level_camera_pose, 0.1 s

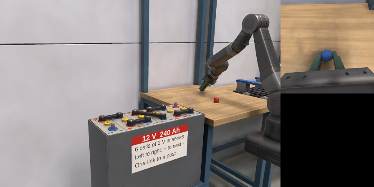R 454 351 1645, -37 80 47, 79 0 62, 31. Base. Camera 1236, 0 23 97, 100 0 0
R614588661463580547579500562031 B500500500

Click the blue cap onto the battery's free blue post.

R610578657462580546577500564000
